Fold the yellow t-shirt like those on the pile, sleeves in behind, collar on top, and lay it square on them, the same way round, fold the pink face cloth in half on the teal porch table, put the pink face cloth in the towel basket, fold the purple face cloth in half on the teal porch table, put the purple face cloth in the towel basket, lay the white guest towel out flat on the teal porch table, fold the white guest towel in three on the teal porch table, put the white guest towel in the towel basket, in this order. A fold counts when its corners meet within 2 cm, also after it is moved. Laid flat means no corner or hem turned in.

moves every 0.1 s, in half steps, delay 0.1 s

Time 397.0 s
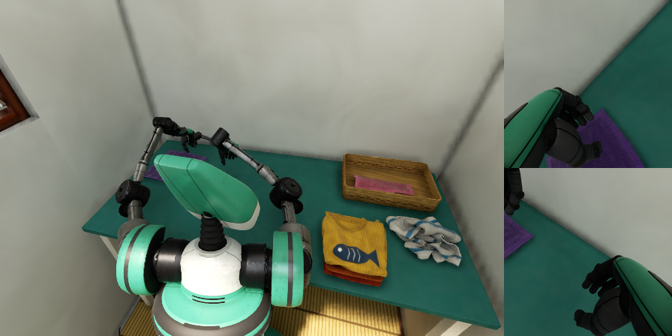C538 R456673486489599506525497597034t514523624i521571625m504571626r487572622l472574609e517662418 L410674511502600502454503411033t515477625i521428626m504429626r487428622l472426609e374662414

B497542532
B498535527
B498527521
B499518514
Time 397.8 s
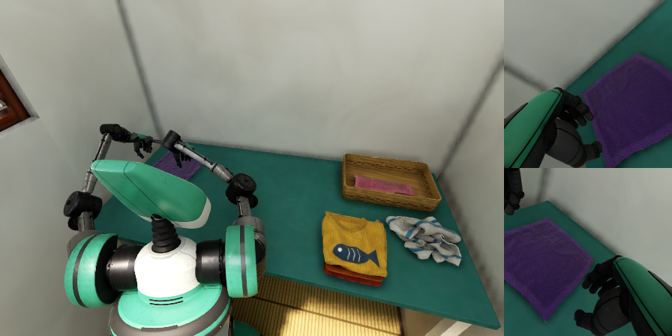C538 R418673483489599504514497599034t514523624i521571625m504571626r487572622l472574609e490662422 L369674503502600503464503407033t515477625i521428626m504429626r487428622l472426609e348662405

hold
hold
hold
hold
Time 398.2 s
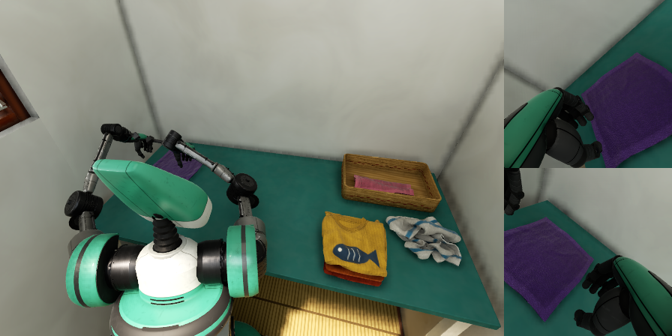C538 R418673483489599504514497599034t514523624i521571625m504571626r487572622l472574609e490662422 L369674503501600503464503407033t515477625i521428626m504429626r487428622l472426609e348662405

R498506500 L498506502
R494516501 L494516503
R488528503 L488528505
R486536505 L483536507
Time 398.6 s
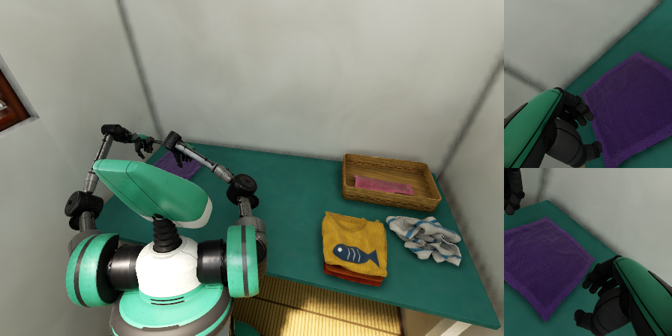C538 R417676484489599505514497599034t514523624i521571625m504571626r487572622l472574609e489664422 L368676503501600502464503407033t515477625i521428626m504429626r487428622l472426609e347663405

R481544506500502500500 L481546508
R481550508 L479552510
R479554506500500498500 L479556510
R479556506500500498500e490510497 L479556508
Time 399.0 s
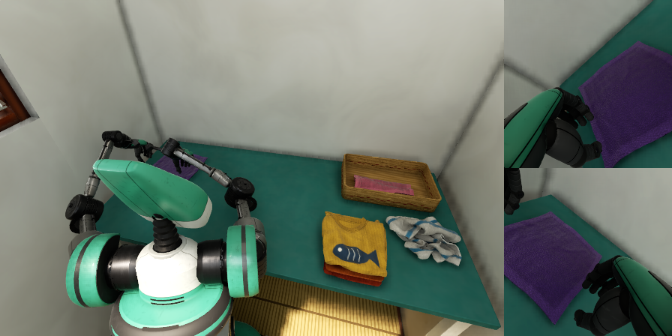C538 R413686485489599504514497599034t514523624i521571625m504571626r487572622l472574609e486669421 L364686505501600502464503407033t515477625i521428626m504429626r487428622l472426609e347668404

R484558505e496502500 L483556507
R490554503500502500500e498510500 L488556505500502502500
R494552501e498520498 L494552503
R494544501 L496546502500500500500
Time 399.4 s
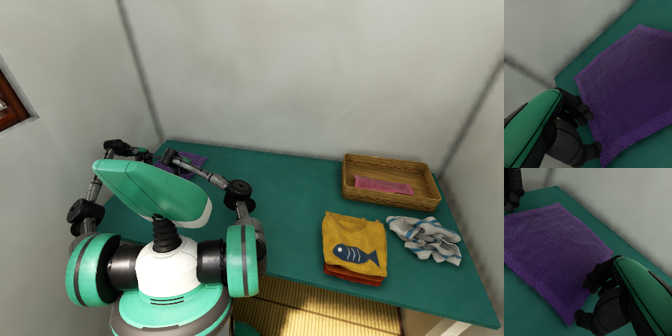C538 R410698486490599504515497599034t514523624i521571625m504571626r487572622l472574609e485671421 L360699507501600502463502407033t515477625i521428626m504429626r487428622l472426609e346673403

R496532500500500500500 L498532500
R498522498 L498522500
R500510500 L500510500
hold
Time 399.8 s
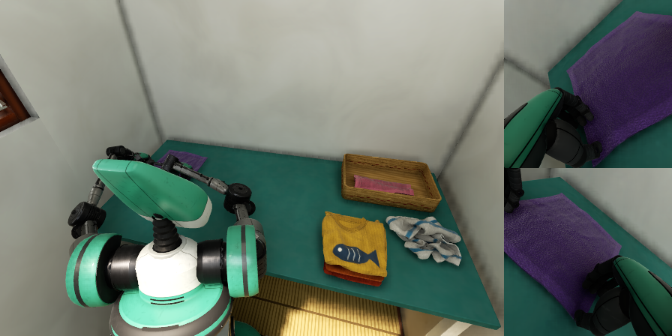C538 R409705486490599504515497599034t514523624i521571625m504571626r487572622l472574609e485673420 L360705507501600502463502407033t515477625i521428626m504429626r487428622l472426609e346675402

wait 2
R500500498
hold
R500502500 L500502500
R500504500 L500504500
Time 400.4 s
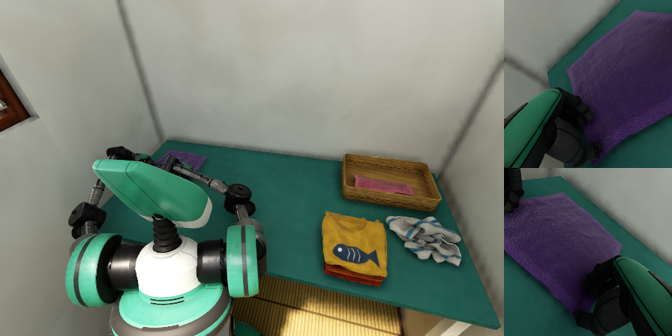C538 R409705486490599504515497599034t514523624i521571625m504571626r487572622l472574609e485674420 L360706507501600502463502407033t515477625i521428626m504429626r487428622l472426609e346675402

R500506500 L500506498
R500506500 L500506498
R500508500t501500500 L500508500
Rm499501500 Lt500501500m500500499
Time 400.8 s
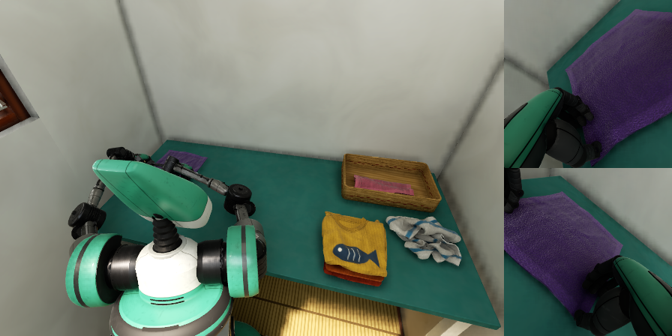C538 R409706486490599504515497599034t515522624i521571625m504571625r487572622l472574609e485674420 L360706507501600503463503407033t515477624i521428626m504429626r487428622l472426609e346676402

Li500501500
hold
L500508500m500499500
R500508500 Lt501502500
hold
Rt501499501
Li501500499
Rm500500501
Rt501501500i500498500m500498500r500498500l500498500 Lt501499501i500502500m500502501r500503500l500503500
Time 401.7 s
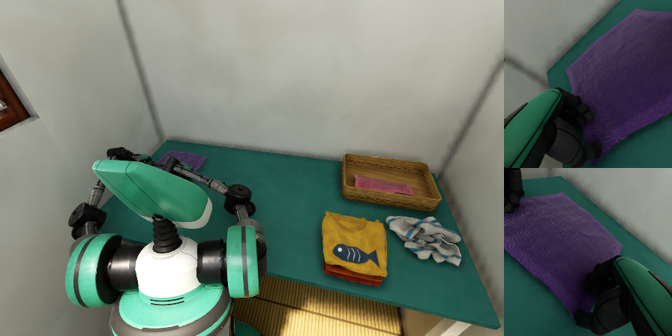C538 R409706486490599504515497599033t515523625i521571625m504571625r487572622l472574609e485674420 L360706507501600503463503407034t515477624i521429625m504429625r487428622l472426609e346676402

R498508500t501506499m500499500r500494500l500494500 L498508500t501495500i499503500m500501500r500506500l500506500
R496508498t501516496i500493498m500497499 L498508498t502481496i499510499m500504499
R496506498t502527492i500487497m500494499 L498508496t504467488i499518495m500509497r500505500l501505500
R496506498t504533486i499482495m501490498r500498500l500498500 L498508498t504464483i500521493m500512496l501504500
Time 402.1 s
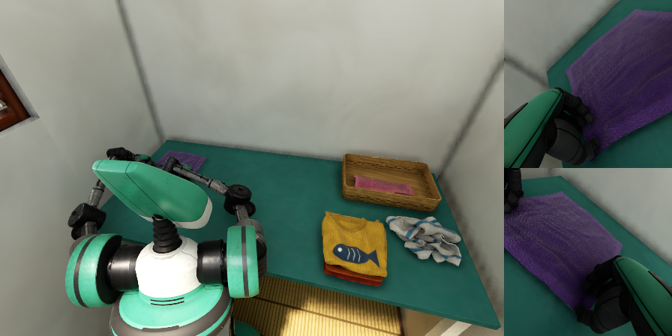C538 R409706486490599504515497599013t516538621i521564624m504568624r487566622l472568609e485674420 L360707506501600502463503407009t516460620i520438624m504433624r487434622l472432609e346676402

R496506496t503526487i499484495m501490498r500497500l500498500 L496506496t503478490i500515495m500510498r500505500l500505500
R497506494t502517492m500492498r500496500l500496500 Lt502486494i500512497m500505500l500504500
R497504494t502513494i500488496r500497500l500496500 L496506496t501488495i499511497r500504500l500504500
R496506496t502513495r500497500l500496500 L496508496t500490497i499511497m501504500r500504500l500504500
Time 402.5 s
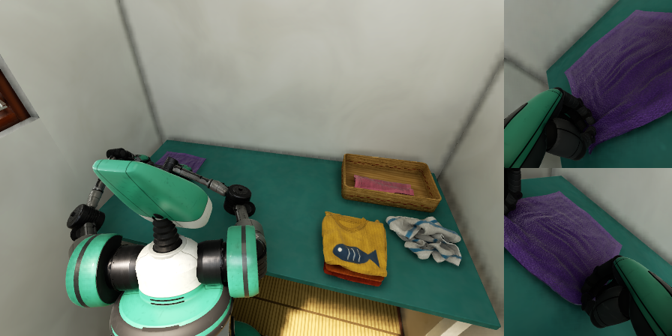C538 R408706485490599505515497599000t516547618i521562624m504563623r487562622l472564609e485674420 L360707506501600503463503407000t517455619i521440624m504440623r487439622l473437609e345677401

R496506496t502511495i500487496m500494499l500497500 L496508496t500493498i499510498r500504500l500504500
R496506496t502513494i499486496m501493499r500498500 L496508496
R496508496t502514493i499485495l500498500 L497510494t500494498m500504499r500503500l500502500
R497508494t502519490i499482494m501491498r500498500 L495510493t500490496i500512496m500505499l500502500
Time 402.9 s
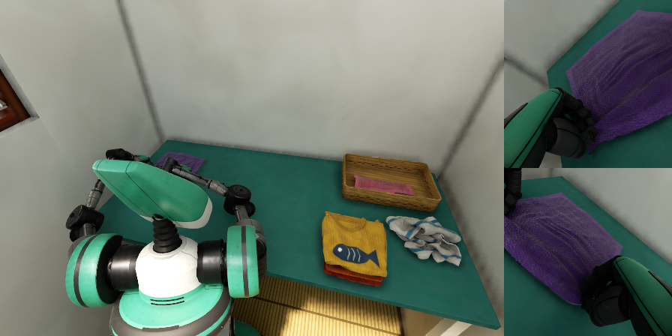C538 R408706485490599505515497599000t517547619i521561624m504562624r488559621l472561609e485675420 L359707505501600503463504407001t517456621i521440625m505441624r487443622l472441609e344677400

R495508491t503523487i499480492m500490497l500498500 L495510493t502478489i499519493m500508497r500502500
R493508493t503524486i499479492 L495510491t503472484i499522490m500510496
R494510495t503525485i498478491m500490496r500498500l501498500 L495510493t503472483i499523490r500501500l500501500
Rt503525485 Lt504471483i500524490m501511496r500502500l500502500
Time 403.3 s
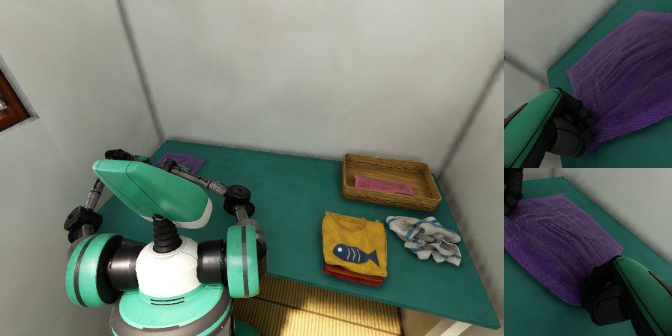C538 R407706483490599505515497599000t516548619i521561625m504560624r488557621l472559609e484675420 L359707504501600503463504407000t516455621i520440625m504441624r487445622l472443609e343678399

R500508500t504526485m501490497l500498500
R500508500i503477491 Li502525489m501511495
Rt506526484m501490496r500499500 Lt505470482m501512495r500501500l500501500
Rt504526484i499476490m501489496r500498500l500499500 Lr500501500l500501500
